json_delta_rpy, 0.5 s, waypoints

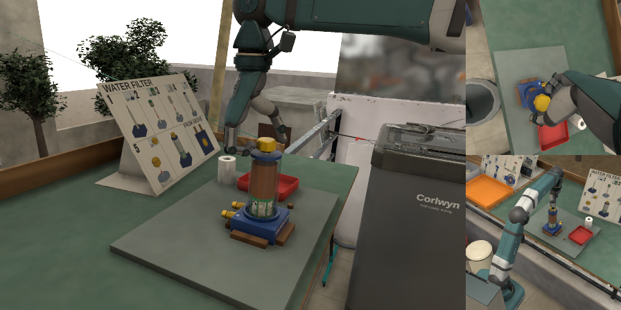R 576 -40 187, -54 -27 -80, 71 35 -61, 38, tips 15 19 125, 23 71 96, 4 73 100. Base. Camera 477 495 351, 28 -90 -32, -95 -31 4

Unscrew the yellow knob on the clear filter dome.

{"arm": {"position": {"x": 0.9, "y": 4.7, "z": 0.5}, "rotation": {"roll": -0.1, "pitch": -0.1, "yaw": -63.7}, "thumb": {"thumb_x": 0.6, "thumb_y": -0.8, "thumb_z": -0.6}, "index": {"index_x": 0.0, "index_y": 0.6, "index_z": 0.0}, "middle": {"middle_x": 0.0, "middle_y": 0.6, "middle_z": 0.2}}}
